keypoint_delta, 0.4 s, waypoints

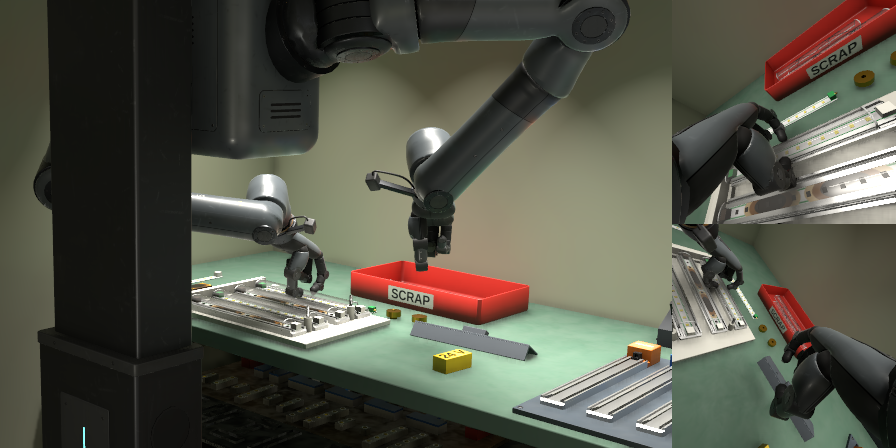R 150 336 1590, 0 100 0, 19 0 98, 19, tips 17 22 107, 26 71 109, 6 44 74, -13 40 67. L -49 442 1828, 1 100 -1, -49 0 -87, 12, tips 17 -26 107, 26 -66 110, 6 -45 63, -14 -43 56. Base. Camera 1331, 0 16 99, 100 -2 0

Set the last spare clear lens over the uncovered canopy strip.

R500500500t500500500i500500500m500500499r500500500 L499503500497500494503500505t499505500i500496500m500500500r500500500
